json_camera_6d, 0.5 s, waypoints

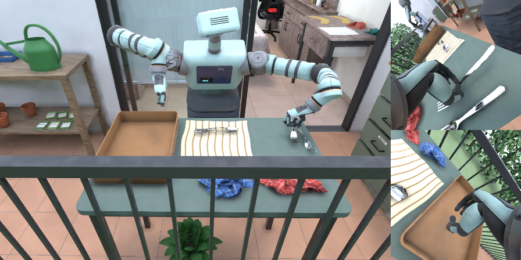R -127 -107 990, 3 72 69, -3 69 -72, 7, tips 15 25 91, 15 54 92, 6 36 62. L 403 -11 1034, 3 81 59, 100 0 -4, 0, tips 14 -29 91, 16 -44 92, 6 -37 54. Base. Camera 1468, -2 -81 -59
{"right": {"position": [-0.127, -0.107, 0.990], "rotation": [0.999, 0.002, -0.040, -0.030, 0.693, -0.720], "gripper": 0.007, "thumb": [0.015, 0.025, 0.091], "index": [0.015, 0.054, 0.092], "middle": [0.006, 0.036, 0.062]}, "left": {"position": [0.403, -0.011, 1.034], "rotation": [0.035, -0.592, 0.805, 0.999, 0.000, -0.043], "gripper": 0.000, "thumb": [0.014, -0.029, 0.091], "index": [0.016, -0.044, 0.092], "middle": [0.006, -0.037, 0.054]}, "base": [0.000, 0.000, 0.000]}

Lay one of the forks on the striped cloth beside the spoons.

{"right": {"position": [-0.127, -0.107, 0.990], "rotation": [0.999, 0.002, -0.040, -0.031, 0.693, -0.720], "gripper": 0.008, "thumb": [0.015, 0.025, 0.091], "index": [0.014, 0.054, 0.092], "middle": [0.006, 0.036, 0.062]}, "left": {"position": [0.391, -0.039, 1.015], "rotation": [0.008, -0.592, 0.806, 1.000, -0.015, -0.021], "gripper": 0.001, "thumb": [0.016, -0.035, 0.088], "index": [0.017, -0.041, 0.090], "middle": [0.006, -0.037, 0.054]}, "base": [0.000, 0.000, 0.000]}
